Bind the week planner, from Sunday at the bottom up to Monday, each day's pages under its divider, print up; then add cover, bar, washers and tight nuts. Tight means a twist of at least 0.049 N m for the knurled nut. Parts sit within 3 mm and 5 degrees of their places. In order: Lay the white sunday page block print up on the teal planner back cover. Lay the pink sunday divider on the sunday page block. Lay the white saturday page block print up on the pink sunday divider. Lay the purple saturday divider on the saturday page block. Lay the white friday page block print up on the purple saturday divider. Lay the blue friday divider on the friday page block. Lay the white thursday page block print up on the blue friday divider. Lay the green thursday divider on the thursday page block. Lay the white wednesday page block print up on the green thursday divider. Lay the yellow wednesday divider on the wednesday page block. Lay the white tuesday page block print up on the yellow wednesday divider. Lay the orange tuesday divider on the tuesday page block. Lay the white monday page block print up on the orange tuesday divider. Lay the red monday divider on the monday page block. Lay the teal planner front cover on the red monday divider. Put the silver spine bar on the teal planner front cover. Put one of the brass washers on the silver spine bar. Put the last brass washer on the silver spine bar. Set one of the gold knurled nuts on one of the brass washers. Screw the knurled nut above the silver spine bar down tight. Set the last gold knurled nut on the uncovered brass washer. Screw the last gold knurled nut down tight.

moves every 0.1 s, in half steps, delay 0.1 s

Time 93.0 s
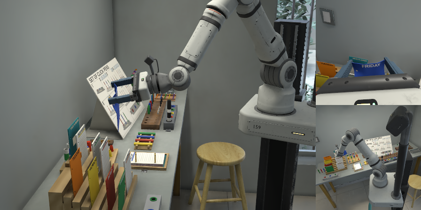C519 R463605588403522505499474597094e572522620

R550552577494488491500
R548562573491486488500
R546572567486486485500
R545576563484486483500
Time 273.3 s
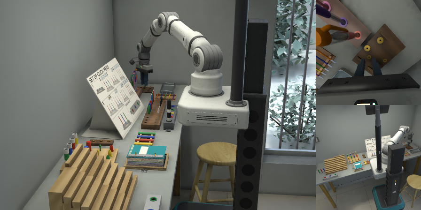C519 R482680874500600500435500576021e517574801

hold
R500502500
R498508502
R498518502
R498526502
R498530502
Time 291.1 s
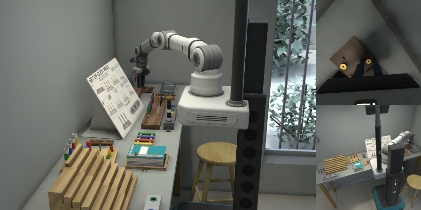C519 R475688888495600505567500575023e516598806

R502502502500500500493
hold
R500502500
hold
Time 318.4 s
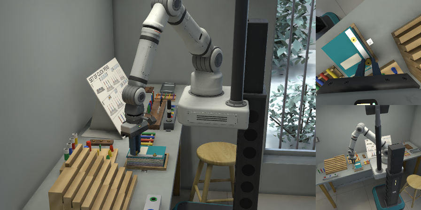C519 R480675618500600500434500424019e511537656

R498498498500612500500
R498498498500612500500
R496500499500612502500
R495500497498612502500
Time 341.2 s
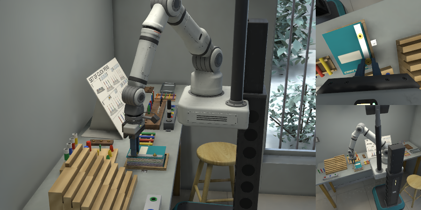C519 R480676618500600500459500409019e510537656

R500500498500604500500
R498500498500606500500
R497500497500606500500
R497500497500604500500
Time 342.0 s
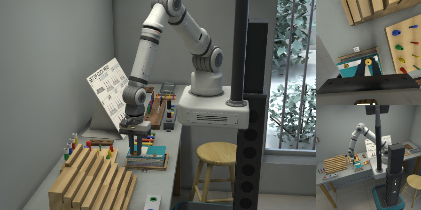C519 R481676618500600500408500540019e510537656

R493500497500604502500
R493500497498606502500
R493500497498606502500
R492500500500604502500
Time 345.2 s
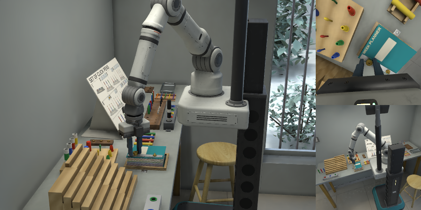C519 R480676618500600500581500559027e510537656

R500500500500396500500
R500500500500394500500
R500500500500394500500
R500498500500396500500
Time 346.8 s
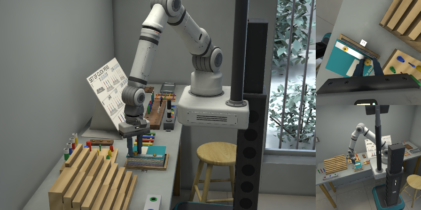C519 R480676618500600500417500444027e510537656

R500500500500394500500
R500500500500396500500
R500500500500396500500
R500500500500396500500
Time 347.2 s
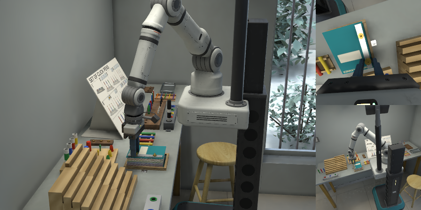C519 R480676618500600500481500402027e510537656

R500500500500396500500
R500500500498402500500
R500500502498438500500
R500498502500478500500
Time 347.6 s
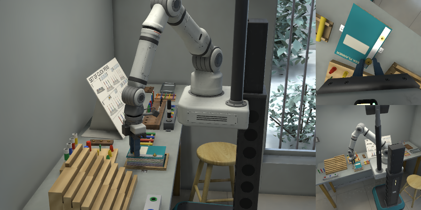C519 R480676618500600500554500416027e510537656

R500498500
R500500498500500500474
R500500500
hold
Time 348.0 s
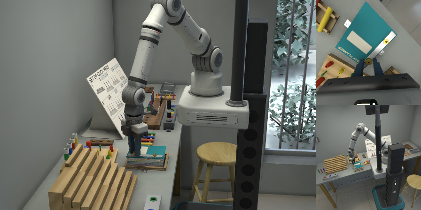C519 R480676618500600500562500422027e510537656

hold
hold
hold
R498500502500508500500
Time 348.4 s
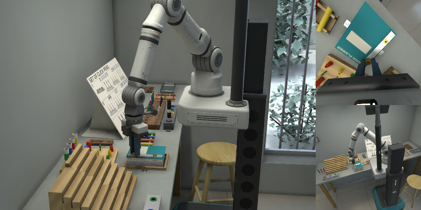C519 R480676618500600500562500422019e510537656

R498500502500544500500
R498500500500584500500
R498500500500604500500
R500500500500608500500
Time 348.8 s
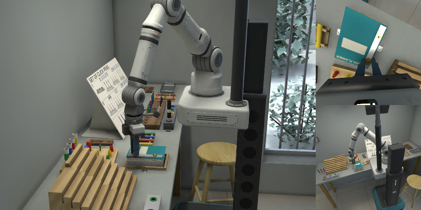C519 R480676618500600500525500403019e510537656

R500500500500608500500
R500500498500608500500
R500500498500608500500
R500500498500608500500
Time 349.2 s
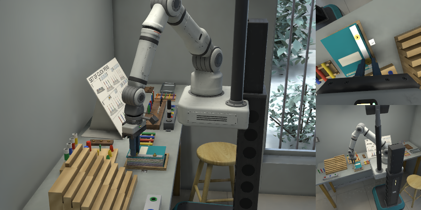C519 R480676618500600500448500414019e510537656

R500500498500608500500
R499500496500608500500
R497500497498608500500
R497500497498608500500
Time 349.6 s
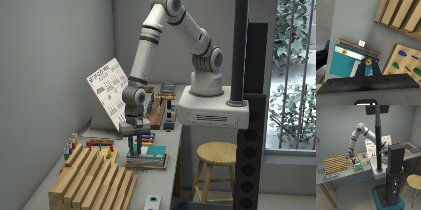C519 R480676618500600501403501477019e510537656

R497500497498608500500
R495500497500608502500
R495500497500608502500
R493500497498608500500
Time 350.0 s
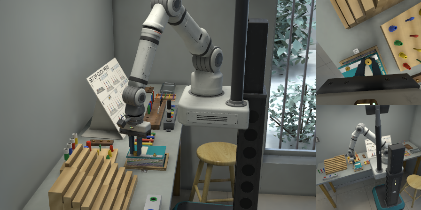C519 R481676618500600501415500553019e510537656

R493500497498608500500
R493500497500610502500
R494500499500610502500
R494500499498608502500
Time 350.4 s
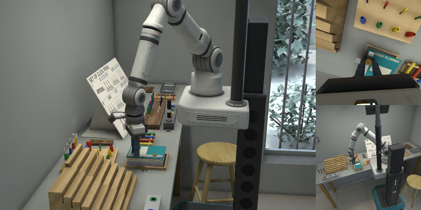C519 R480676618500600501479500598019e510537655

R498500500500608500500
R500500500500608500500
R500500500500608500500
R500500498498610500500
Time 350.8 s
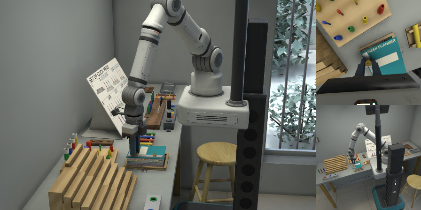C519 R480676618500600500554500584019e510537656

R500500498498610500500
R499500496500608500500
R497500497500608500500
R497500497500604502500
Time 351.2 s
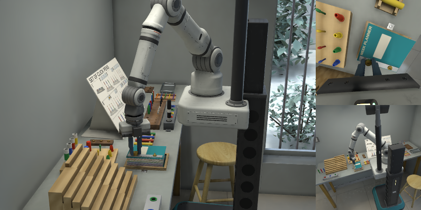C519 R480676618501600500598499520019e510537656

R496500499498586502500
R496500499498564502500
R496500499500540500500
R496500499500522500500
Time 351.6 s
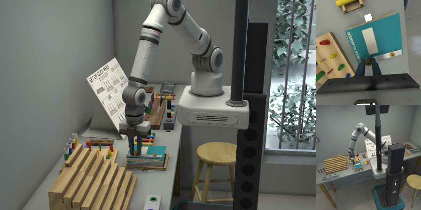C519 R480676618500600500593500464019e510537656

R496500499500510502500
hold
hold
R496500501500500500510
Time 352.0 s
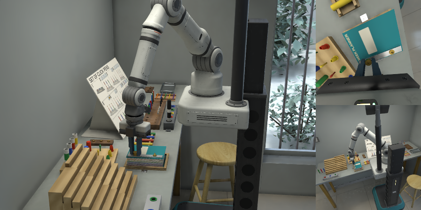C519 R480676618500600500591500458019e510537655

R496500501500500500508
hold
R500498500
R500498500500492502500
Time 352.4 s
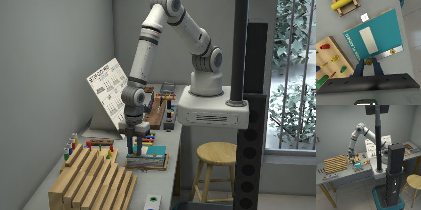C519 R480676618501600500590500457027e510538656

R500500500500454500500
R500500500500412500500
R500500500500392500500
R500500500500388500500
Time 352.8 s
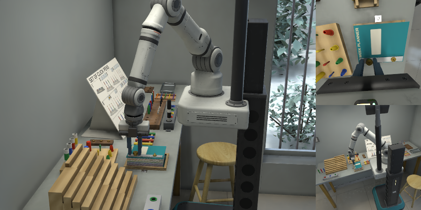C519 R480676618500600500600500500027e510537656

R500500500500388500500
R500500500500388500500
R500500500500388500500
R500498500500388500500
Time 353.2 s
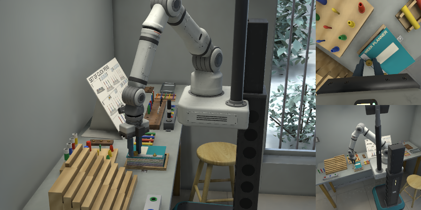C519 R480676618500600500568500574027e510537656

R500498500500388500500
R500500500500388500500
R500500500500388500500
R500500500502388500500
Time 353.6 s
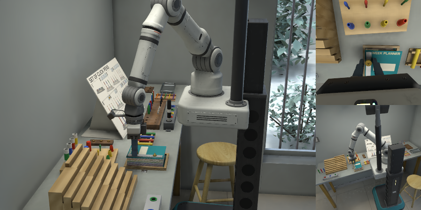C519 R480676618500600500491500600027e510537656

R500500500502388500500
R502500500500388500500
R500500502500388500500
R500500502500388500500
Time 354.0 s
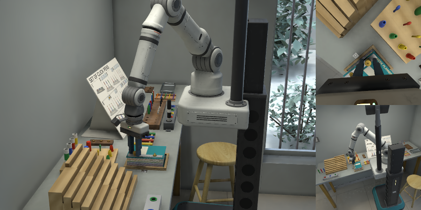C519 R480676618500600500420500560027e510537656

R500500500500388500500
R500500500500388500500
R500498500500388500500
R500498500500388500500
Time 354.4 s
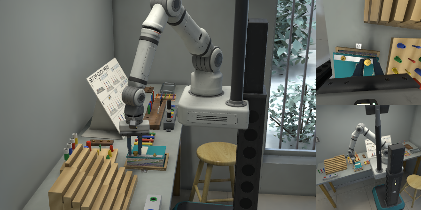C519 R480676618500600500402500482027e510537656

R500500500500388500500
R500500500500388500500
R500500500500388500500
R500500500500388500500
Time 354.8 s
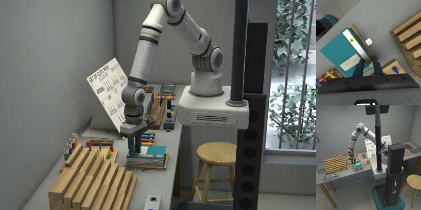C519 R480676618500600500447500415027e510537656

R500500500500388500500
R500500500500388500500
R500500500500388500500
R500500500500396500500
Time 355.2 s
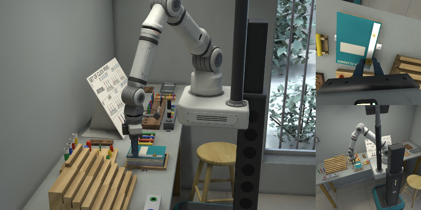C519 R480676618500600500527500404027e510538656

R500498500498436500500
R500498500498476500500
hold
R500500500500500500474
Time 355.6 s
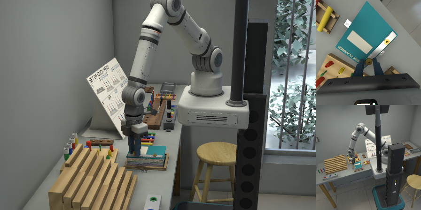C519 R480676618500600500563500422027e510537656

hold
hold
R498500502
R498500502502508500500
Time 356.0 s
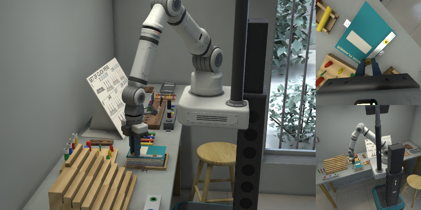C519 R480676618500600499563499422019e510537656

R498500502502544500500
R498500502500582500500
R498500502500602502500
R498500502500608502500
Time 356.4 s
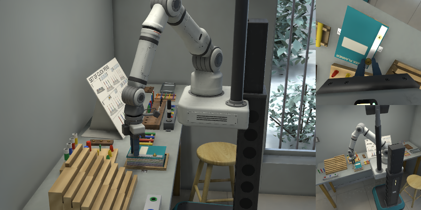C519 R480676618500600500528500404019e510537656

R500500500500608500500
R500500500500606500500
R500500498500606500500
R500500498500606500500
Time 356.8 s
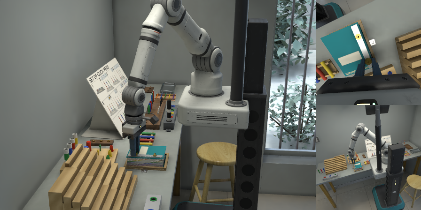C519 R480676618500600500451500413019e510537656

R500500498498606500500
R497500497498606500500
R497500497500606500500
R497500497500606500500
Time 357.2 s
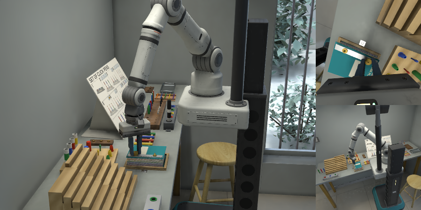C519 R480676618501600500404501471019e510537656

R497500497498608502500
R495500497498604502500
R496500499500584500500
R496500499500562500500
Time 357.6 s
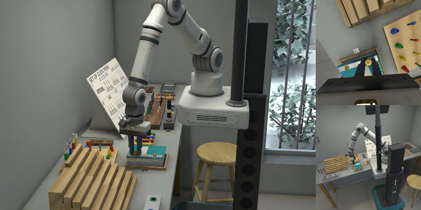C519 R480676618500600500410500545019e510537656

R496500501500540502500
R496500501500522502500
R496500501500510500500
hold
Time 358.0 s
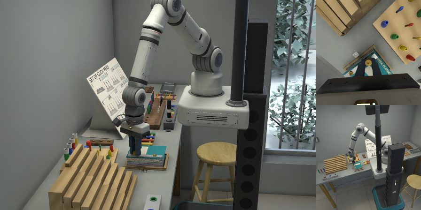C519 R480676618500600500425500566019e510537655

hold
R496500501500542502500
R496500501500584502500
R496500501500602500500
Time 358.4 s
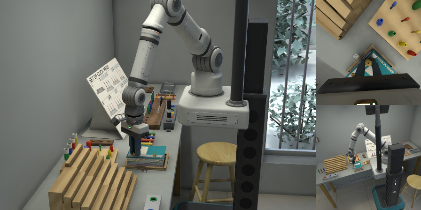C519 R480676618500600500440500580019e510538655

R498500502498602500500
R500500502500602500500
R500500500500602500500
R498500500500602500500
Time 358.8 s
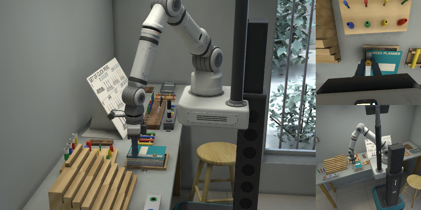C519 R480676618500600500510500599019e510537656

R500500500500600500500
R500498498500582500500
R500498498498560500500
R499500496498540500500
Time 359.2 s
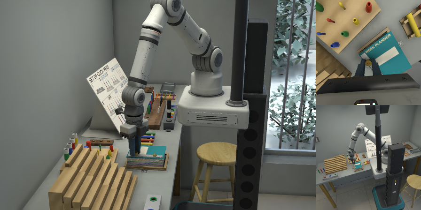C519 R480676618501600501568499574019e510538656

R499500496500524500500
hold
hold
hold
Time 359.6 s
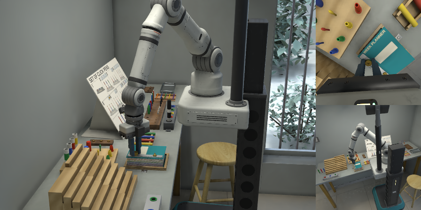C519 R480676618501600501578499563019e510538656

R497500497498544502500
R497500497498586502500
R497500497498602500500
R497498497498602500500
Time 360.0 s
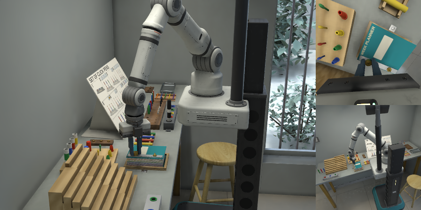C519 R480676618500600500596500528019e510538655

R496498499500604502500
R496498499500596502500
R495500497498562502500
hold
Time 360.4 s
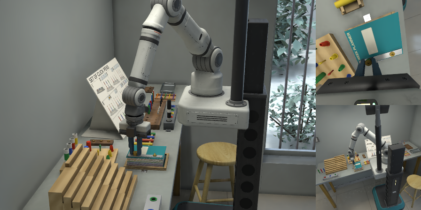C519 R480676618500600500591500459019e510538656

R496500499500504500500
hold
hold
R496500501500500502510
